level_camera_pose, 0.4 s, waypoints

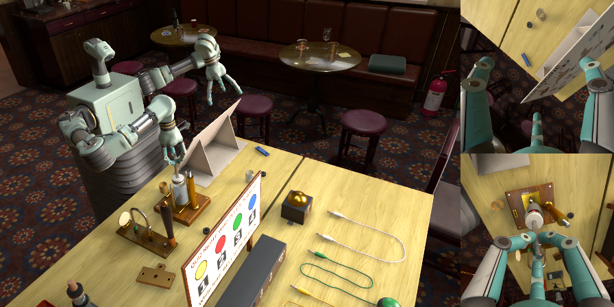R -246 825 1089, 6 100 -5, 33 -7 -94, 7, tips 0 -11 146, 9 5 146, -12 7 146. L -52 722 1449, 31 94 -11, -78 19 -59, 142, tips 0 82 147, 71 -41 147, -71 -41 147. Base. Camera 1085, -2 59 81, 100 3 0
R439706522506600495533493406007t500500500i500500500m500500500 L487681612531594489422519441142t500500500i500500500m500500500 B500500500

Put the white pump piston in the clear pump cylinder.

R439712522508600495533493406011t500520488i475485481m523485483
